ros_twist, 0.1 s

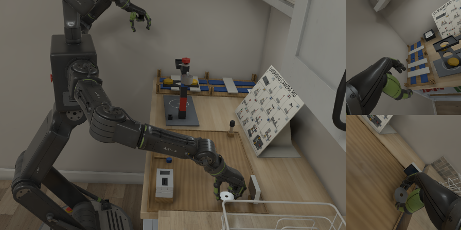R 465 -604 922, 1 0 -100, 100 -2 1, 43, tips 15 16 124, 24 74 125, 6 74 125, -10 42 56, -22 42 51. L 372 376 1248, 17 2 -99, -98 -8 -17, 60, tips 15 -10 124, 24 -84 126, 6 -85 126, -10 -40 66, -21 -39 59. Base. Camera 5 -1378 1667, 28 84 -46, 96 -28 5

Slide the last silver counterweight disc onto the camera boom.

right_twist: {linear: {x: -0.001, y: 0.000, z: 0.054}, angular: {x: 0.00, y: 0.00, z: 0.00}}
right_gripper: {position: 0.028}
right_thumb: {thumb_x: 0.000, thumb_y: 0.000, thumb_z: 0.000}
right_index: {index_x: 0.000, index_y: 0.000, index_z: 0.000}
right_middle: {middle_x: 0.000, middle_y: 0.000, middle_z: 0.000}
right_ring: {ring_x: 0.000, ring_y: 0.000, ring_z: 0.000}
right_little: {little_x: 0.000, little_y: 0.000, little_z: 0.000}
left_twist: {linear: {x: 0.000, y: 0.000, z: 0.000}, angular: {x: 0.00, y: 0.00, z: 0.00}}
left_gripper: {position: 0.059}
left_thumb: {thumb_x: 0.000, thumb_y: 0.000, thumb_z: 0.000}
left_index: {index_x: 0.000, index_y: 0.000, index_z: 0.000}
left_middle: {middle_x: 0.000, middle_y: 0.000, middle_z: 0.000}
left_ring: {ring_x: 0.000, ring_y: 0.000, ring_z: 0.000}
left_little: {little_x: 0.000, little_y: 0.000, little_z: 0.000}
cmd_vel: {linear: {x: 0.000, y: 0.000}, angular: {z: 0.00}}
